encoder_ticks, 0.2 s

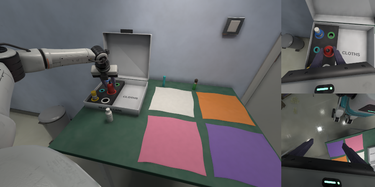R joints -10 146 44 79 146 -114 31, 345 -274 473, 0 0 -100, 0 100 0, 128. L joints 111 73 -122 80 -104 62 53, 539 605 85, 34 30 -89, 65 -76 0, 41. Torso joints 311. Base. Head 38 36. Camera 139 54 496, 64 50 -59, 61 -79 0
1935,3711,2553,2952,3708,752,2401,128,3315,2878,663,2961,868,2755,2648,41,311,0,0,2048,2480,2457

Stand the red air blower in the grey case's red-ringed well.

1935,3711,2553,2952,3708,752,2401,128,3299,2877,660,2959,864,2739,2655,38,311,0,0,2048,2478,2457
